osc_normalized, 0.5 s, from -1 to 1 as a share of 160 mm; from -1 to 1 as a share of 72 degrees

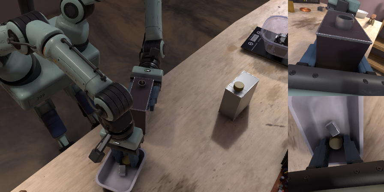R 526 -133 20, 10 4 -99, -93 -36 -10, 34. L 440 8 59, 53 -84 -11, -85 -53 0, 60. Camera 836 -399 724, -46 49 -74, 72 69 1

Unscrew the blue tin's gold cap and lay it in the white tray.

[-0.119, -0.064, 0.461, 0.000, 0.000, 0.000, 0.27, 0.094, 0.002, 0.059, 0.000, 0.000, 0.007, -0.07]
